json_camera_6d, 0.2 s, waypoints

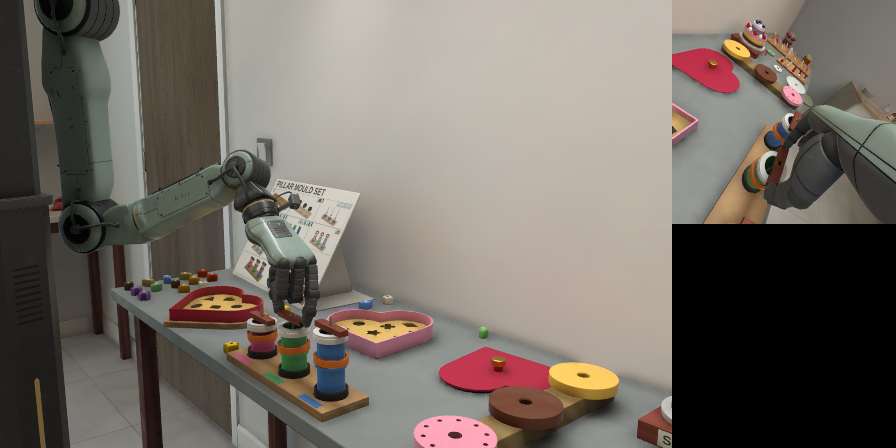R -76 149 1076, -1 99 16, 60 13 -79, 43, tips 20 14 148, 20 99 150, 8 53 78, -13 51 69. Base. Camera 1262, -1 -98 -17
{"arm": {"position": [-0.076, 0.149, 1.076], "rotation": [0.800, -0.085, 0.595, 0.600, 0.134, -0.788], "gripper": 0.043, "thumb": [0.020, 0.014, 0.148], "index": [0.020, 0.099, 0.150], "middle": [0.008, 0.053, 0.078], "ring": [-0.013, 0.051, 0.069]}, "base": [0.000, 0.000, 0.000]}

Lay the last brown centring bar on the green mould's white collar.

{"arm": {"position": [-0.076, 0.157, 1.077], "rotation": [0.799, -0.086, 0.595, 0.601, 0.133, -0.788], "gripper": 0.028, "thumb": [0.020, 0.020, 0.149], "index": [0.020, 0.092, 0.150], "middle": [0.008, 0.053, 0.078], "ring": [-0.013, 0.051, 0.070]}, "base": [0.000, 0.000, 0.000]}
